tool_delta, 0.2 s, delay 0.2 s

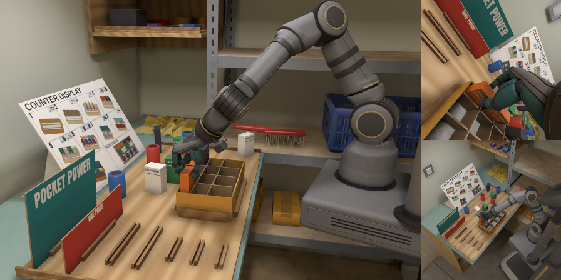R -54 353 793, 3 98 20, -98 -1 22, 11, tips 13 22 105, 13 55 106, 5 38 53. Base. Camera 461, 0 32 95, 100 -1 0

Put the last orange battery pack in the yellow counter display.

R489503462500500500507t500494500i500507500m500499504 B500500500
